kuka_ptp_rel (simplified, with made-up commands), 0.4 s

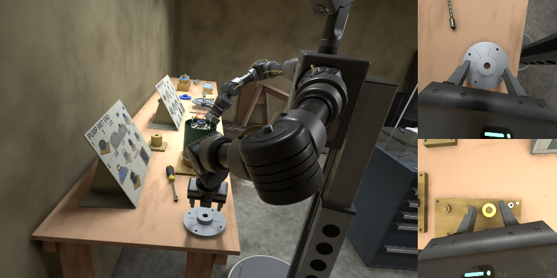R joints 78 56 -110 104 -31 -19 -83, 552 -327 41, 43 25 -87, 50 -87 0, 50. L joints 60 80 -92 129 -45 -7 -129, 326 337 68, 10 -44 -89, -98 -21 0, 74. Torso joints 847. Base. Camera 179 981 575, 23 -89 -39, -95 -29 10

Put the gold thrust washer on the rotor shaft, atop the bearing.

R: PTP_REL {A1 -1.69, A2 -0.72, A3 -0.01, A4 -1.58, A5 1.58, A6 0.06, A7 -1.14}
L: PTP_REL {A1 0.03, A2 -0.03, A3 0.02, A4 -0.12, A5 -0.04, A6 0.12, A7 -0.03}
